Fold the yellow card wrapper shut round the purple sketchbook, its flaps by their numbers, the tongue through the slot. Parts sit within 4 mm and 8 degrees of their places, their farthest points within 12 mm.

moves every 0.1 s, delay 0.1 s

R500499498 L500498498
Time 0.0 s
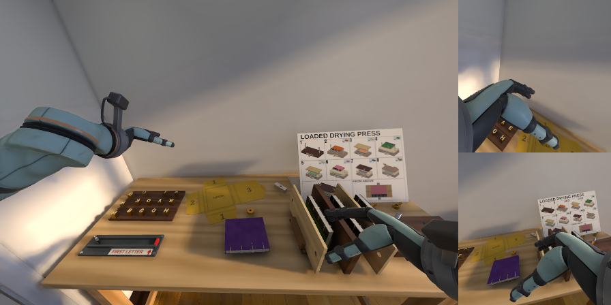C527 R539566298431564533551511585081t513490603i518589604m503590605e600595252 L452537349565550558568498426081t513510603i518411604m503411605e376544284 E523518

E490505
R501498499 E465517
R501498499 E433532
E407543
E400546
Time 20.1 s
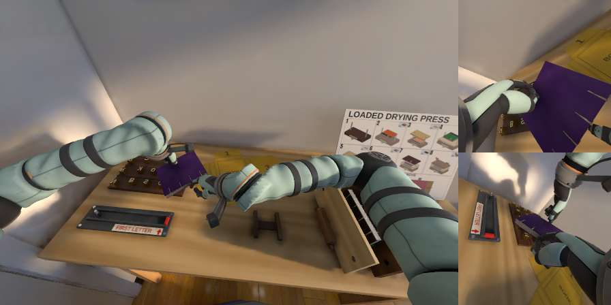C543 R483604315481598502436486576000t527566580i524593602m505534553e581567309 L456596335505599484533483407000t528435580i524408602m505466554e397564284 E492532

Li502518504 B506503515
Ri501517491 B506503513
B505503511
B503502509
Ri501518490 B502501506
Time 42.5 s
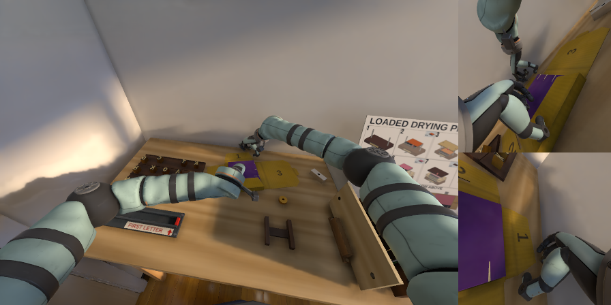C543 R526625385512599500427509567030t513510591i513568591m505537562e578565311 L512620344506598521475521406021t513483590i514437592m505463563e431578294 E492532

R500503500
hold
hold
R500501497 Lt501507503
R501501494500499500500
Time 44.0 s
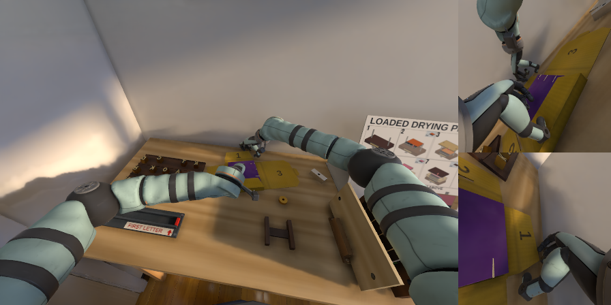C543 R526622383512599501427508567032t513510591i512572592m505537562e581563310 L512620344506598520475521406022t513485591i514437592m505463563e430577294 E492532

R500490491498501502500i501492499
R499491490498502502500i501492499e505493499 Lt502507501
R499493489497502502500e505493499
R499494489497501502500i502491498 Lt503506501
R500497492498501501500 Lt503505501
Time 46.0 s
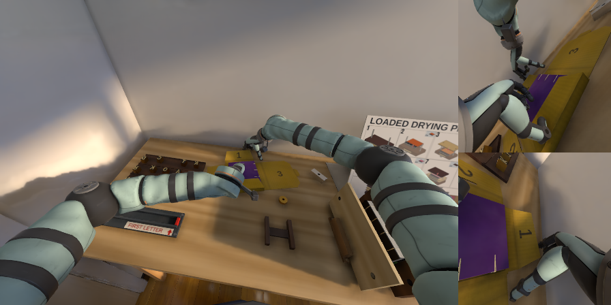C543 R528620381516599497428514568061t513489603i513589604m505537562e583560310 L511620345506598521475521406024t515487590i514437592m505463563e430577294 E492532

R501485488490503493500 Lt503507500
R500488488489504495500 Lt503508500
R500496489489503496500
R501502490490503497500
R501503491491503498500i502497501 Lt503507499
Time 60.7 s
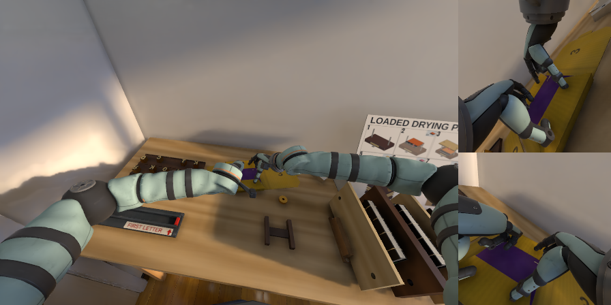C543 R525618354458591497488497599057t514489603i514580606m505537562e608560294 L509617346507598520470522407029t518492591i514437592m505463563e425575294 E492532

R499504499t499500500i499501499 L471498499498516501500t496494500e466486494
Ri499501499 L470500499498517501500e466487492
Rt498501500 L470503499498517501500e468487491
L470505500498517501500e472486491
Ri498501500 L472508500498517501500
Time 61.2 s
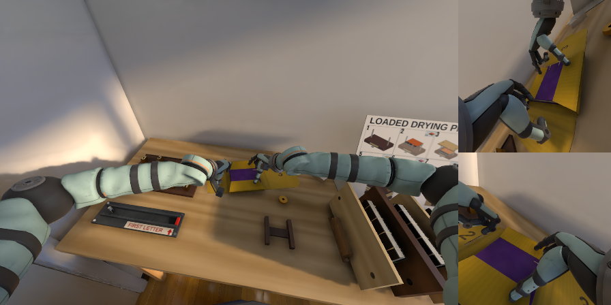C543 R525619354458591497488497599058t514488603i514581605m505537562e608560295 L494618345510598515443518420023t514486591i514437592m505463563e407567290 E492532

Rt498502501 L473511499498516501500
Rt498503501i498500500 L479512499498512500500
Rt498503501 L487512500499508500500
Rt498503501 L494510500
L499507499
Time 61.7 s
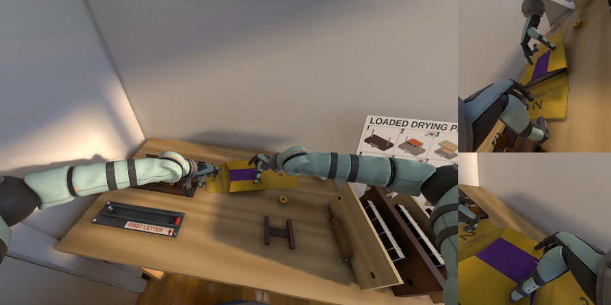C543 R525619354458591498488497599058t513488603i513581606m505537562e608560295 L483625346512599510426516435023t514485591i514437592m505463563e401565287 E492532

Ri499499500 L500504499500501500500
Rt498504501 Lt501500500
hold
Rt497504501
Lt499500500
Ri498498500
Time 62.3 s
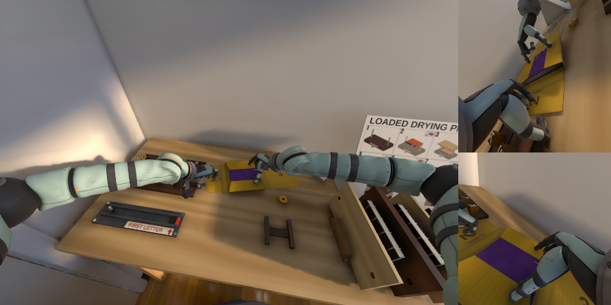C543 R525619354458591497488497599058t513488603i513581606m505537562e608560295 L483626345512599510425516435022t514485590i514437592m505463563e401565288 E492532

Rt497505501 Lt499500501
Lt499500501
Ri499497500
Ri499497501 Lt499500501
Ri499496501
Rt497506502 L501501500t498500501
L504501500
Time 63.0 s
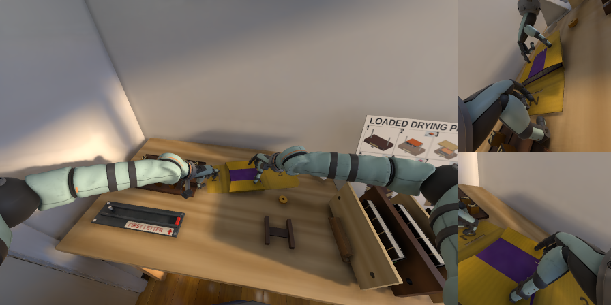C543 R525619354458591497488497599058t513488603i513581606m505537562e608560295 L483626345512599510425516435022t514485590i514437592m505463563e401565288 E492532

L507500500500499500500
R500504499t497506501 L507500500t500501501
L505500500
hold
L502500500t502500500
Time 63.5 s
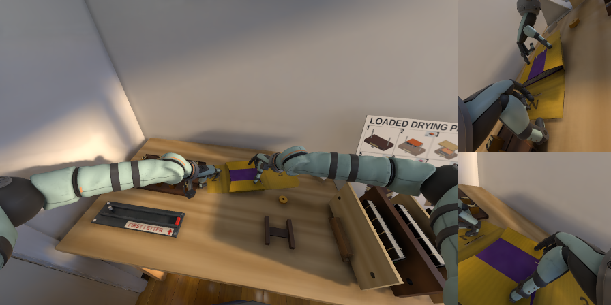C543 R525618354458591497488498599058t513488603i513580606m505537562e608560295 L485626345512599510426516435023t511486591i514437592m505463563e403565288 E492532

Rt498507501 L501498500
Rt498508501 L501495500t503499500
Ri500497500 L502492499
Rt498508501 L504489499
L505487500t504499499
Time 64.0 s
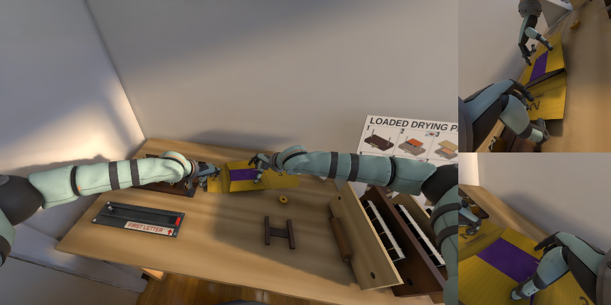C543 R525618354458591496488498599055t513491603i513580606m505537562e608560295 L486623345512599510426516435023t513485591i514437592m505463563e403564289 E492532

Rt497505500 L505487500t501500500
Rt497503500 L506488500t499500500
L507489500
Rt496502500i499497501 L507490501
L507492501
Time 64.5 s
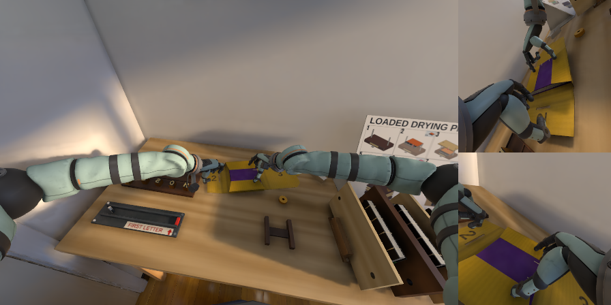C543 R525618354458591496488498599052t514493603i513579606m505537562e608560295 L489617346512599510426516435022t513485591i514437592m505463563e405561290 E492532

L504495500
L501498499
Rt495502500i499498500
hold
Ri499499500
hold
L500500500
Ri499500500
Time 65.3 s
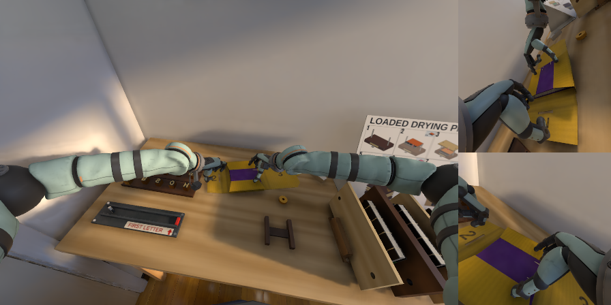C543 R525618354458591497488498599052t514493603i513579606m505537562e608560295 L490616346512599510426516435022t513485591i514437592m505463563e405560290 E492532

hold
L500499500
Ri500501499
Rt495502499
hold
Rt496502500i499501500
Rt497502500
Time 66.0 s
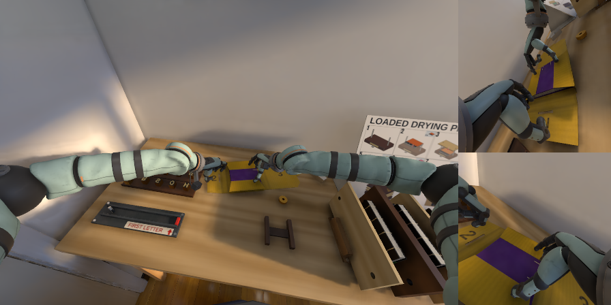C543 R525618354458591496488498599053t514493602i513580605m505537562e608560295 L490616346512599510426516435022t513485591i514437592m505463563e405560291 E492532

Ri499500500
hold
Rt498502500i500499500
hold
Rt499502500
hold
Rt499502501i499498501
Rt500502501
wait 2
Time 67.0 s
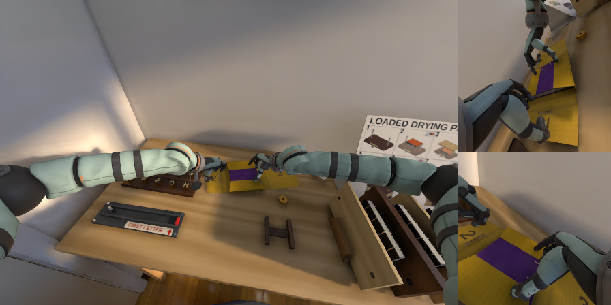C543 R525618354458591497488498599052t515493603i514579606m505537562e608560295 L490616346512599510426516435022t513485591i514437592m505463563e405560291 E492532

hold
Rt501501500i499500499
hold
Rt502501500i499501499
Ri498501500
Rt502501500
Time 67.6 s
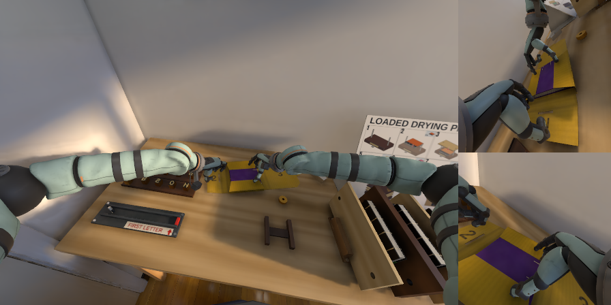C543 R525618354458591497488498599053t516493603i514580606m505537562e608560295 L490616346512599510426516435022t513485591i514437592m505463563e405560290 E492532

Rt502501500i498500500
hold
Rt501501500
hold
hold
Rt501501501
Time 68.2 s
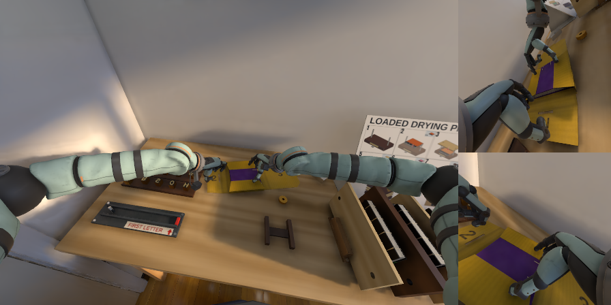C543 R525619354458591498488497599053t518493603i513579606m505537562e608560295 L490616346512599510426516435022t513485591i514437592m505463563e405560291 E492532

Rt500501501
L496502499
L489506498
L485510498
Rt498500499 L485513498
L488514498
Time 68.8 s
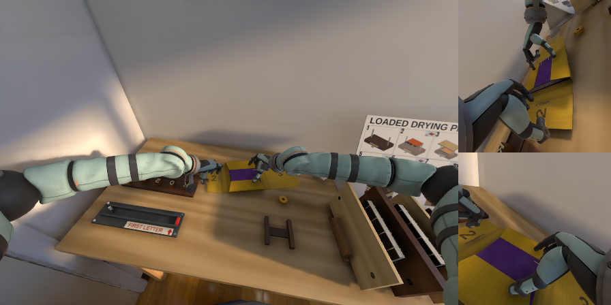C543 R525619354458591498488497599052t518493603i513579606m505537562e608560295 L485621345512599510426516435022t513485591i514437592m505463563e402563288 E492532

Rt498501500 L494513499
Rt499501500i499500500 L498510500
L500507499
L500503499
hold
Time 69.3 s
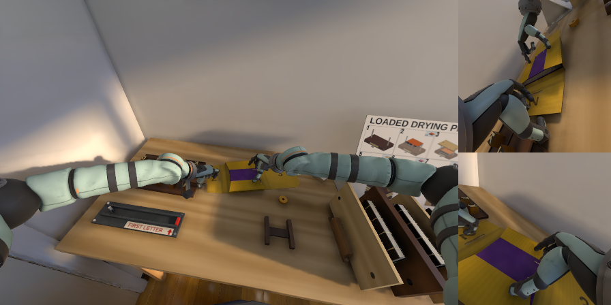C543 R525619354458591498488497599053t518493603i513580606m505537562e608560295 L483626345512599510426516435022t513485591i514437592m505463563e401566287 E492532

Rt499501500 L500500500
Rt501501500
Rt499501500
Rt501501500 Lt501500500
Rt499501500
Rt500501500 L501500500
Rt499501500 L502500500
Rt500500501 L503500501
Rt499500500 L503500501
Rt500501500 L503500500t500501500
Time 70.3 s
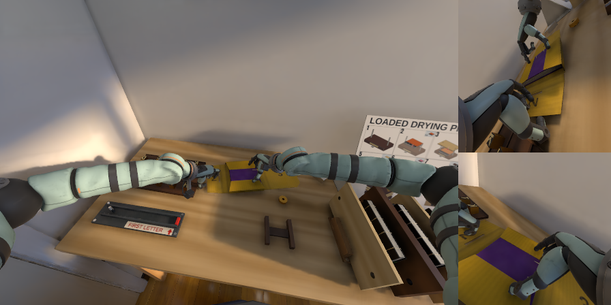C543 R525619354458591498488496599052t519493603i513579606m505537562e608560295 L484626346512599510426516435022t514485590i514437592m505463563e402566288 E492532

Rt500501500
Rt499501500
hold
Rt499501501
Rt500501501 Lt501500501
Rt499501501
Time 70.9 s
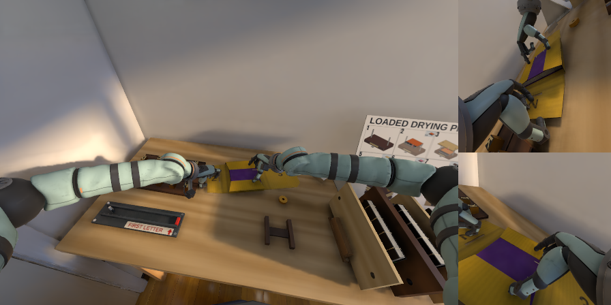C543 R525619354458591498488496599052t519493603i513579606m505537562e608560295 L485626346512599510426516435023t513485590i514437592m505463563e403566288 E492532

L501500500
Rt500501500 L502500500
Ri499500500
hold
Ri500501500 Lt502500500
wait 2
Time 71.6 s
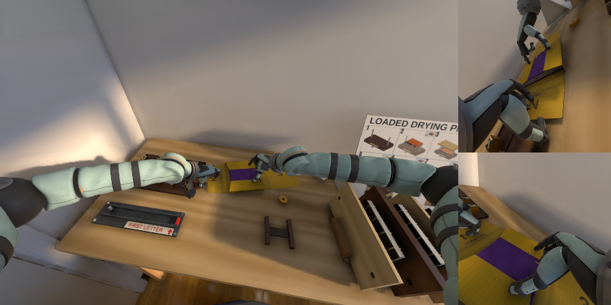C543 R525619354458591498488497599052t519494603i513580606m505537562e608560295 L485626346512599510426515435023t513485590i514437592m505463563e403566288 E492532

Lt502499500
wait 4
Ri499501499
Ri499502499
hold
Lt503499501
Ri499501500
Ri499500500 Lt503499500
hold
hold
Ri499499500
hold
hold
hold
Ri500498501
Lt503498500
hold
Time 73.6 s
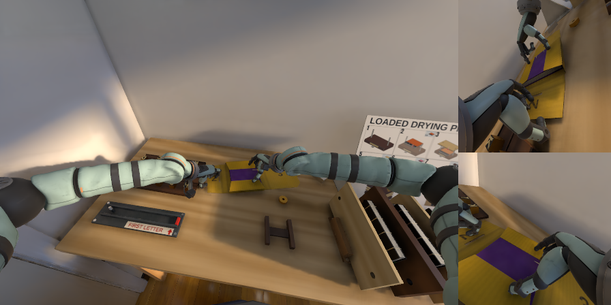C543 R525619354458591498488497599052t519494603i513580606m505537562e608560295 L485626346512599510426515435022t513485590i514437592m505463563e403566288 E492532

hold
Lt504498500
Ri499499500 L502499500
L503497500
Ri499500500 L503495499
L504492499t503498500
Ri500501500 L504490500
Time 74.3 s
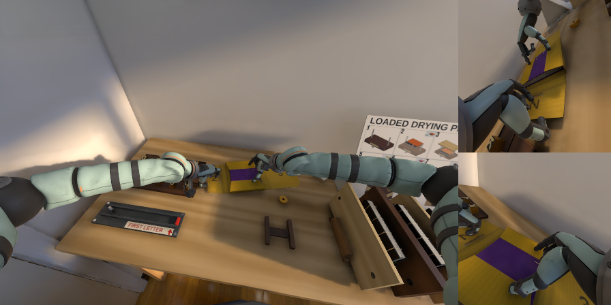C543 R526618354458591498488496599052t519494603i513580606m505537562e609560294 L485624346512599510426516435023t515486591i514437592m505463563e403565288 E492532

Ri500501499 L505489500
Ri500501499 L506488500t503497499
Ri500502499 L508488500
Ri500501500 L510489500
L510490500
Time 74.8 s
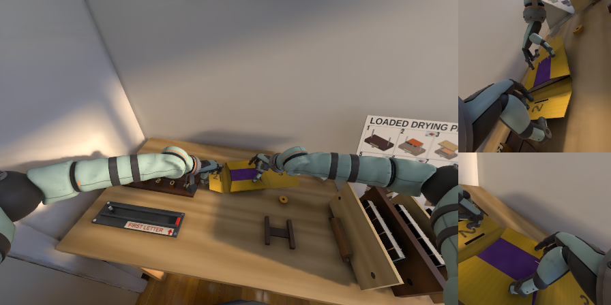C543 R526619354458591498488497599052t519494603i513581605m505537562e609560295 L488619346512599510426516435023t515486591i514437592m505463563e404562290 E492532

Ri500499500 L510492501t503496499e508493505
Ri500499500 L507495500e506495504
hold
Ri500498501 Lt502497500
Ri500497501
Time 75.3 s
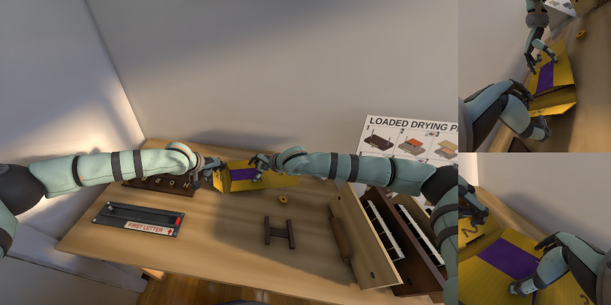C543 R525619354458591498488497599052t519494603i513581605m505537562e608560295 L490616346512599510426516435021t516484589i514437592m505463563e406560291 E492532

Lt501498501
L500499500500499499500t499502502i499497500
L492496497497493497500t498508503i499492502
Ri500497500 L483495494494486495500t496516509i499487508
L481496495493483494500t496519512i500484513
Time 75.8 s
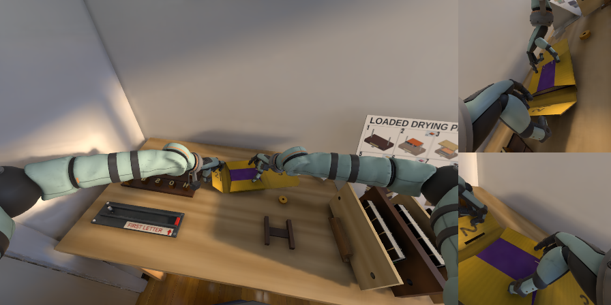C543 R525619354458591498488497599052t520494603i514581606m505537562e608560294 L487616345515599507434515426031t515490594i513429595m505463563e402560288 E492532

L482498498494483494500t499519510i500486511
Ri499497501 L483499500494483494500t501514504i500491504
Ri499496501 L484498502493483494500t500506501i500494500
Rt498500500 L485499503493483494500t499503499
L486501503493483494500
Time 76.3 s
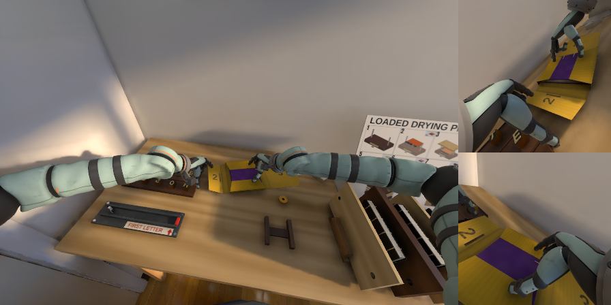C543 R525619354458591498488497599052t519494603i513580606m505537562e608560294 L478615345525597501463511408060t513510603i512412604m505463563e396563284 E492532

L488504502493483494500
L491507502494483495500
L497509503494484495500
L502511502494485493500
L506511502496488489500
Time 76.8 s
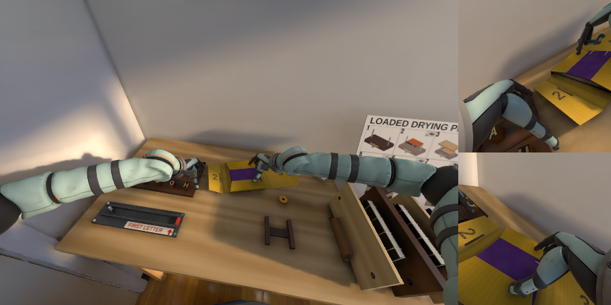C543 R525619354458591498488496599052t519494603i513580606m505537562e608560294 L475620347537593499494501400061t512511603i512411604m505463563e396568283 E492532

Rt499501500 L510509502498494485500
L513506505499500485500
L515504509500505487500
L517501510500510493500e513496510
L515499508501512499500e515487514
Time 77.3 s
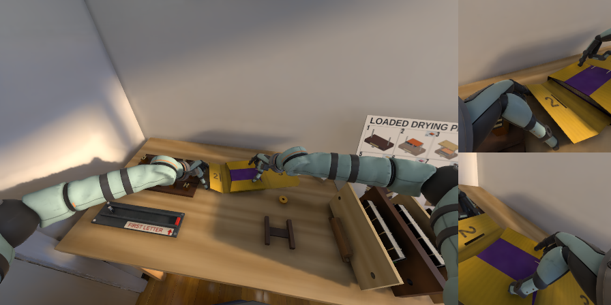C543 R525619354458591498488496599052t519494603i513580606m505537562e608560294 L484623350557582494492499400061t512511603i512411604m505463563e400574284 E492532

L511494505503508500500
L507491502505503500500i501499500
L508489501506501500500
L510489500506500499500
Rt498501501 L512492500506500499500
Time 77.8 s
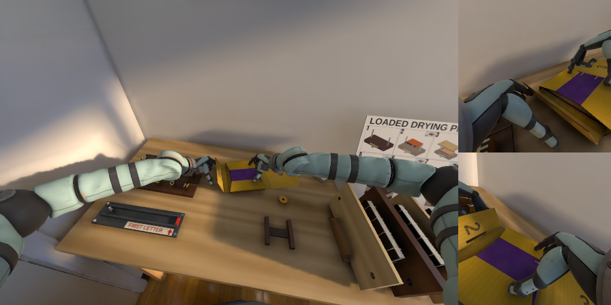C543 R525619354458591498488496599052t519494603i513580606m505537562e608560294 L489619352556583497484507402061t512511603i513411604m505463563e402573286 E492532

L514494500506500499500
Rt498501500 L515496500505500499500
Rt498501500 L516498501504500499500
Rt498500500i500496501 L515501501
L513503501
